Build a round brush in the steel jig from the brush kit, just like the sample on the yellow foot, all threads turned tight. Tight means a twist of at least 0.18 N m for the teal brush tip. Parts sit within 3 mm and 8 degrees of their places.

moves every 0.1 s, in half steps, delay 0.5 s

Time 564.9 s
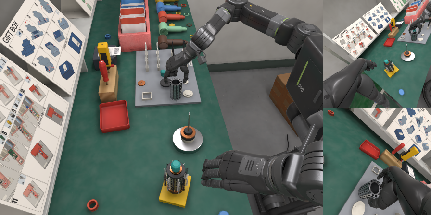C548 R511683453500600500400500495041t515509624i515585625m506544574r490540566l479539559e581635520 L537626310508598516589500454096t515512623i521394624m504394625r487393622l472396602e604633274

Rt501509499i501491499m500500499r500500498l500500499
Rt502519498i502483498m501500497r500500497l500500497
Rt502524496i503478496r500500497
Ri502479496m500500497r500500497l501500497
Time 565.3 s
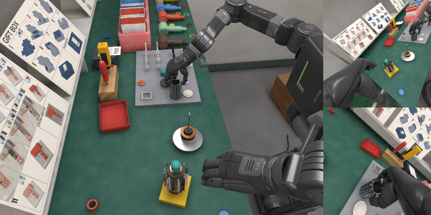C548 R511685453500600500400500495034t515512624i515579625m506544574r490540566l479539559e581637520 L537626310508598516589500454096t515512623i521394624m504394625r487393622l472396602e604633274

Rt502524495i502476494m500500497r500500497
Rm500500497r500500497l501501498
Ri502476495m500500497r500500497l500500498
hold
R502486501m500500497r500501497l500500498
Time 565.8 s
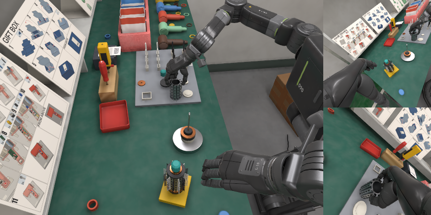C548 R511685453500600500400500495031t515515624i516577625m507544571r490540563l479539557e581637520 L537626310508598516589500454096t515512623i521394624m504394625r487393622l472396602e604633274

R503472500
R504458488499502502500t501524496m500500497l500501498
R506452472
R510444446500504500500m500501498r499501499l500501499
R513436425500506500500
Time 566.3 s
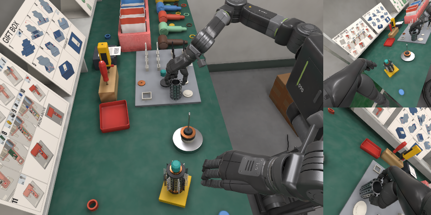C548 R511685453500600500400500495031t515515624i515577625m506544567r490540559l479539554e581637520 L537626310508598516589500454096t515512623i521394624m504394625r487393622l472396602e604633274

R514426411500506500500
R516426407500506500500t501524495r500502499l500501500
R517424406500508500500
R517424406500508500500e457444414
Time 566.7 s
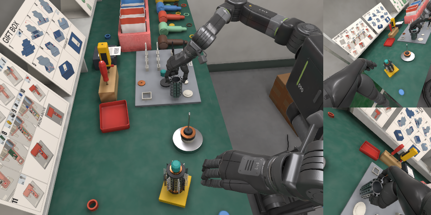C548 R512679450499600500400499496031t515515624i514577625m506544564r490541557l479540552e579634519 L537626311508598516589500454096t515512623i521394624m504394625r487393622l472396602e604633274

R517422406500506500500
R516424407500506500500 L503498502
R516426407500506500500
R516426407500508500500
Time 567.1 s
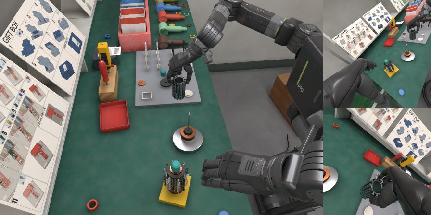C548 R514666434500600500400500500031t515515625i514577625m506545563r490542556l478541551e570627507 L537626310508598516589500454096t515512623i521394624m504394625r487393622l472396602e604633274

R516432405499508502500
R516448407500508503500
R513498438500506500500
R507550473500504500500
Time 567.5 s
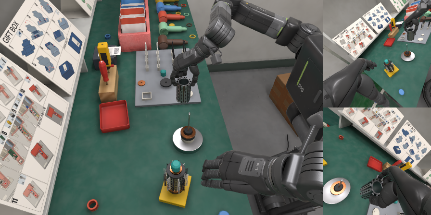C548 R517652415500600500400500505031t515515625i514577625m506545562r490543556l478542551e562617490 L537626310508598516589500454096t515512623i521394624m504394625r487393622l472396602e605633274

R500584500
R500586507
R502582504
R504578501
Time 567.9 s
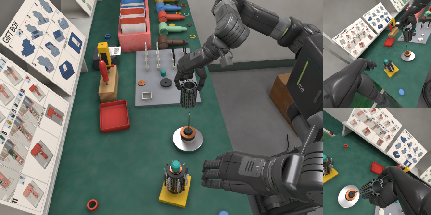C548 R520639396499600500400499510031t515515625i514577625m506545562r490543556l478542551e560607470 L537626310508598516589500454096t515512623i521394624m504394625r487393622l472396602e605633274

R504566501
R503550502t500524495
R500524503
R502508504
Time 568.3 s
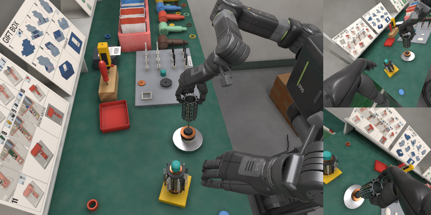C548 R520652392500600501401500512031t515515625i514577625m506545562r490543556l478542551e558613468 L537626310508598516589500454096t515512623i521394624m504394625r487393622l472396602e604633274

hold
hold
hold
R502504501497502500500
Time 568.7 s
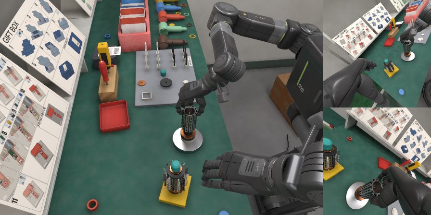C548 R520666392499600501401499512031t514515624i514577625m506545562r490543556l478542551e556620469 L537626310508598516589500454096t515512623i521394624m504394625r487393622l472396602e605633274

R502512501496502499500
R500518503496502499500
R500516503
R503514502
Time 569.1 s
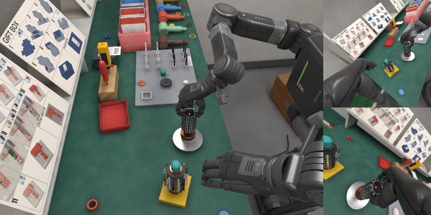C548 R520668392500600500401499512031t513515624i514577625m506545562r490543556l478542551e556620469 L537626310508598516589500454096t515512623i521394624m504394625r487393622l472396602e605633274

R503512502
R503508502
hold
hold
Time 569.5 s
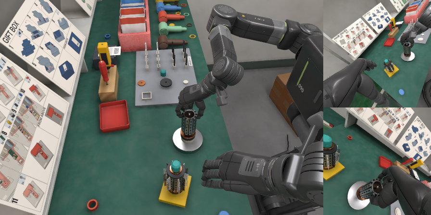C548 R520670392500600499401500513031t513515624i514577625m506545562r490543556l478542551e555622469 L537626310508598516589500454096t515512623i521394624m504394625r487393622l472396602e605633274

hold
hold
R502494501t502518497i503482497
R502492501t501506499i501494499
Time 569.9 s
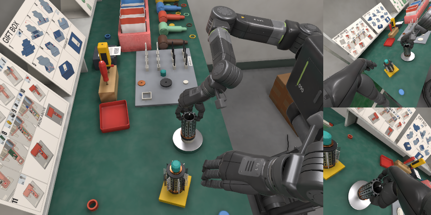C548 R520673392500600498401500513031t513515624i514577625m506545562r490543556l478542551e555624469 L537626310508598516589500454096t515512623i521394624m504394625r487393622l472396602e605633274

Rt500499500i499500500
Rt500499500i499501500
Rt500499500i500502500
Rt500498500i500502500
Rt500496500i500504500m500500502r500499501l500499501
Rt501497500m500499506r500500503l500500503
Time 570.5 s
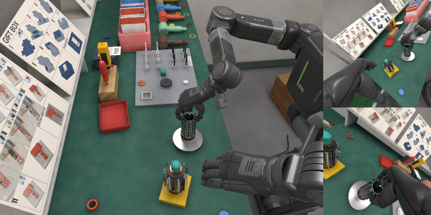C548 R520673392500600498401500513032t513514624i515578625m506545562r490543556l478542551e555623469 L537626310508598516589500454096t515512623i521394624m504394625r487393622l472396602e605633274

R502488504t501499500m500498507r500499504l501498505
R502470504i501500500m500499507r500497505l501499503
R501450506t501501500m500500506r500497504l501498505
R501438506r500498504
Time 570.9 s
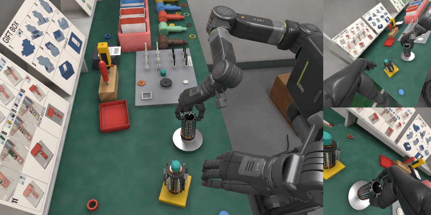C548 R520672392500600498401500513036t513512624i514581625m506545563r490543556l478542551e555623469 L537626310508598516589500454096t515512623i521394624m504394625r487393622l472396602e605633274

R496446529t501506500i500495500r500500504l500499503
R488472563500500503500t501511500i500489500m500500501
R479498596t500511500i500488500
R476512614500498503500t500510500i500488500
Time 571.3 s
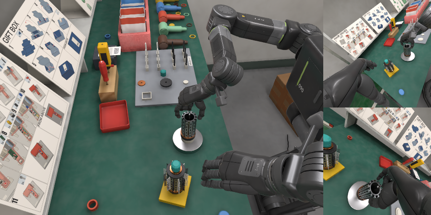C548 R520669392500600498401500513038t514510624i515583625m506543571r490540561l478540556e555622469 L537626310508598516589500454096t515512623i521394624m504394625r487393622l472396602e605633274

R475516618t500509500i500489500
R476514617500498503500t500509500i500494500
R475514615t500503500i500496500
R475514615500500503500t500504500i500498500
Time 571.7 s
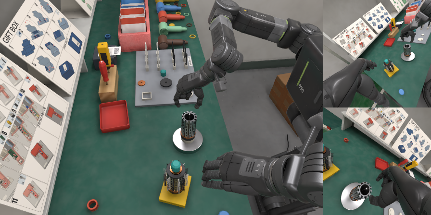C548 R518661400499600498401499513027t515517624i515575626m506543574r490540566l478539559e557618474 L537626310508598516589500454096t515512623i521394624m504394625r487393622l472396602e605633274

R475516615502500501500t500504499i501493499
R473514617502500504500t500502500i500499500
R473514617
R475514618
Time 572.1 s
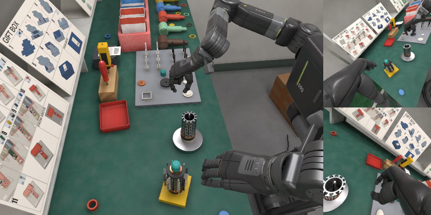C548 R512664425497600498401497512010t515529625i515564626m506543574r490540566l478539559e565623498 L537626310508598516589500454096t515512623i521394624m504394625r487393622l472396602e605633274

R476514617500498503500
R475514615
R475514615502500504500
R475514615
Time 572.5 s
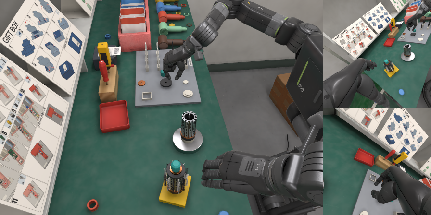C548 R507667445495600499401496511006t515531624i516560625m506543574r490540566l478539559e572626510 L537626310508598516589500454096t515512623i521394624m504394625r487393622l472396602e605633273

R475514615502500504500
R475516615500498503500
R478514608500498503500
R479512599500500503500
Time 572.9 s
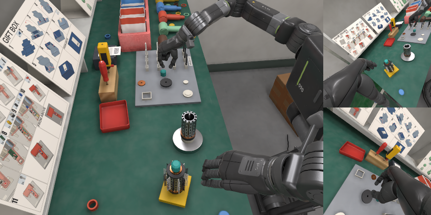C548 R501671468494600500401494510007t515531625i516562626m506543574r490540566l478539559e583631522 L537626310508598516589500454096t515512623i521394624m504394625r487393622l472396602e605633273

R484514573
R490518547
R496516522e503500502
R500508507e502494501
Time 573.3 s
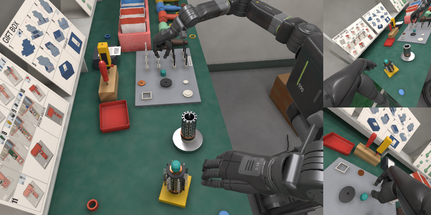C548 R496674491493600500401493510007t515531625i516562626m506543574r490540566l478539559e591634528 L537626311508598516589500454096t515512623i521394624m504394625r487393622l472396602e605633273

hold
hold
hold
hold
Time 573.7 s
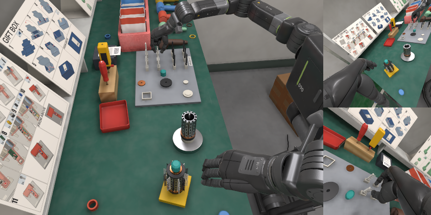C548 R493678504492600500401492510007t515531625i516562626m506543574r490540566l478539559e594636530 L537626311508598516589500454096t515512623i521394624m504394625r487393622l472396602e605633274

hold
R501500498
R502500497
hold
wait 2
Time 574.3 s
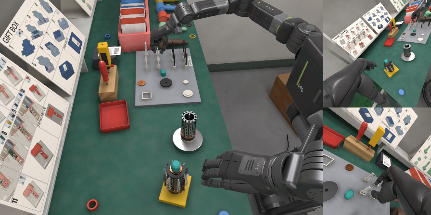C548 R492678504492600501401492510007t515531625i516562626m506543574r490540566l478539559e594635530 L537626311508598516589500454096t515512623i521394624m504394625r487393622l472396602e604634274

R502508501502498501500
R502518501t499503500i500496500
R503526500t500505500i501494500
R503524500t500505500i501494500
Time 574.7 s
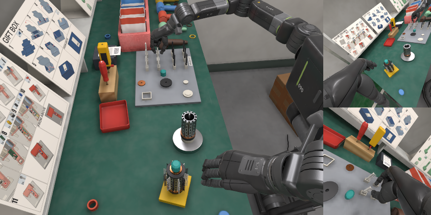C548 R492679504492600501401492510007t515531625i516562626m506543574r490540566l478539559e594635530 L537626311508598516589500454096t515512623i521394624m504394625r487393622l472396602e604634274

R503514500t500505500i501494500
Rt500505500i501494500
Rt500505500i500495499
Rt500503499i500497499
Rt501506498i501494498m500500499
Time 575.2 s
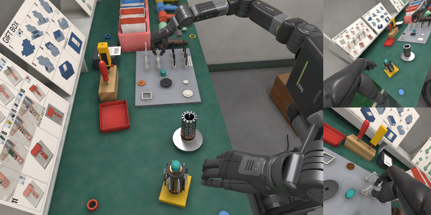C548 R492682504491600501401491509003t515533625i516559626m506543574r490540566l478539559e595636530 L537626311508598516589500454096t515512623i521394624m504394625r487393622l472396602e604634274

R502492501t501512496i501491497m500500497r500500497l501501498
R500480500t502516494i502488495
R500466500i502489496m500500497r500500497l501501497
R501460498m500500497r500500497
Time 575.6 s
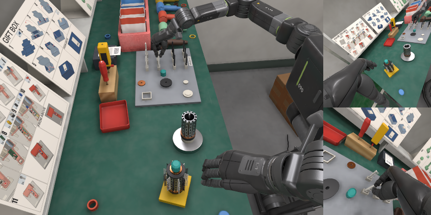C548 R493684504491600501401491509000t515538625i517553626m506543574r490540566l478539559e595637530 L537626311508598516589500454096t515512623i521394624m504394625r487393622l472396602e604634274

R506456489499502502500t501513495i502487495m500500497r500500497l500500498
R510454473499506502500m500500497r500500497l500500498
R519456447500512500500
R528460419500518500500t502513495m500500497r500501497l500501498
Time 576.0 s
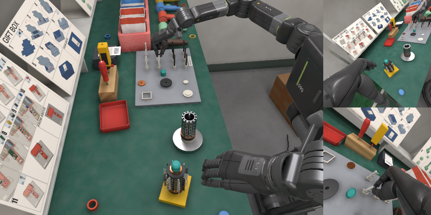C548 R493683504491600501401491509000t515538625i517551625m506543572r490540564l479540558e595637530 L537626311508598516589500454096t515512623i521394624m504394625r487393622l472396602e604634274

R532464399500520500500
R534468393500520500500m500500497r500501498l500501498
R535468392501520498500
R535468392501520498500m500501498r500501499l500501498e448468456
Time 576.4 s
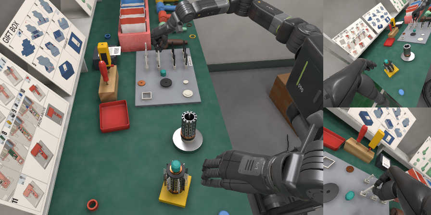C548 R493675502491600501401491511000t515539624i517552626m506544568r490540560l479540555e594635530 L537626311508598516589500454096t515512623i521394624m504394625r487393622l472396602e604634274

R534468393500520500500
R534470393498518499500
R534470393498518499500r499501499
R535468392501518498500
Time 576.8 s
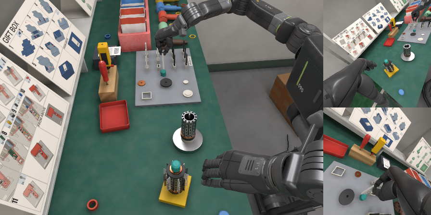C548 R500667481491600502404490525000t515539624i517551626m506544565r490541557l478541552e587631525 L537626310508598516589500454096t515512623i521394624m504394625r487393622l472396602e604634274

R537468393501520498500
R537468393500520500500e450450406
R537468393498520499500e464430401
R535468394500518500500e479410393
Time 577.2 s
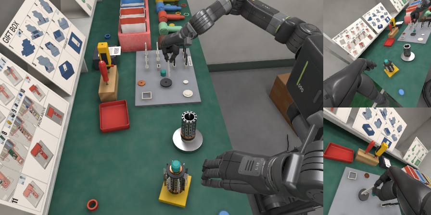C548 R506661460491600503408491537000t515539624i517551626m506545563r490542557l478542551e576624513 L537626310508598516589500454096t515512623i521394624m504394625r487393622l472396602e604634274

R535468394500518500500e493404385
R535468394500518500500e505406379
R535470399498520499500e516414377
R532472407498518499500e519434383
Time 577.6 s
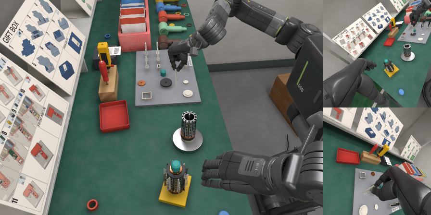C548 R512656441492600505413491548000t515539624i517551626m506545563r490542556l478542551e567618500 L537626310508598516589500454096t515512623i521394624m504394625r487393622l472396602e604634274

R528476421500516500500e515462402
R523480438500512500500e511480421
R516488457500508500500e512484444
R509494477498504499500e512484464
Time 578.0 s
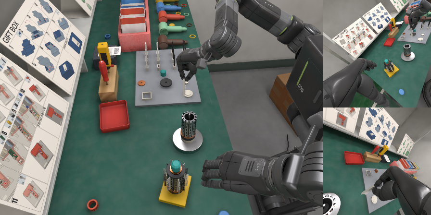C548 R519650420492600506420490559000t515539624i517551626m506545563r490542556l478542551e565600478 L537626310508598516589500454096t515512623i521394624m504394625r487393622l472396602e605633274

R504500491e509490482
R502502497
R503506500
R503506500
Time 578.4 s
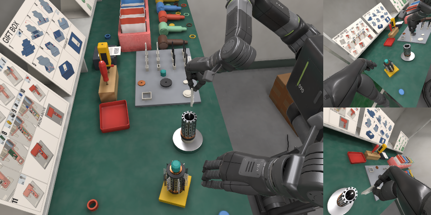C548 R525645402493600507427490568000t515539624i517551626m506545563r490542556l478542551e569590456 L537626310508598516589500454096t515512623i521394624m504394625r487393622l472396602e604633274

R503506502
hold
hold
hold
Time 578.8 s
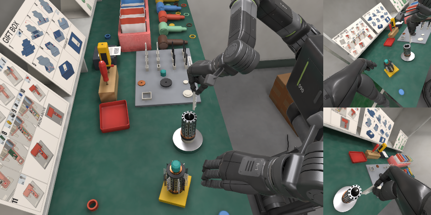C548 R525646399494600506428491569000t515539624i517551626m506545563r490542556l478542551e570589454 L537626310508598516589500454096t515512623i521394624m504394625r487393622l472396602e604634274

hold
hold
R502498504
hold
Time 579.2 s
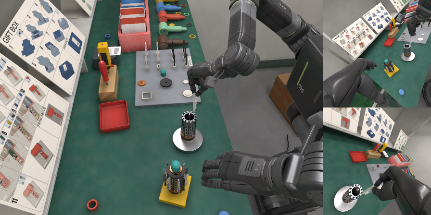C548 R525647399494600506428491569000t515539624i517551626m506545563r490542556l478542551e570589454 L537626310508598516589500454096t515512623i521394624m504394625r487393622l472396602e604633274

hold
R502498504
Rt503513495i502488495r500501500
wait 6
R504502501505500506500
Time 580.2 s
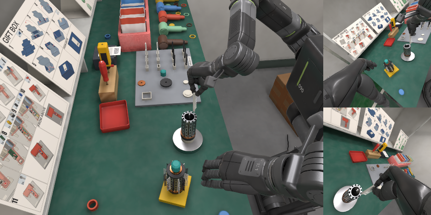C548 R525647399494600506428491569000t515539624i517552626m506545563r490543556l478542551e570589454 L537626310508598516589500454096t515512623i521394624m504394625r487393622l472396602e604633274

R506506499511502513500
R506508499
R504508501
R503508502
R502508504
R502508504
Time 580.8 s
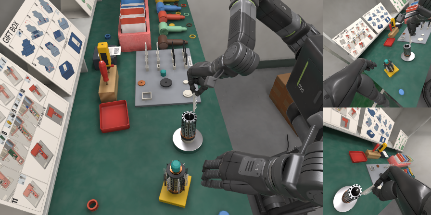C548 R525647399492599508428488569000t515539624i517552626m506545563r490543556l478542551e570589452 L537626310508598516589500454096t515512623i521394624m504394625r487393622l472396602e604633274

R503508502
R503506502
hold
hold
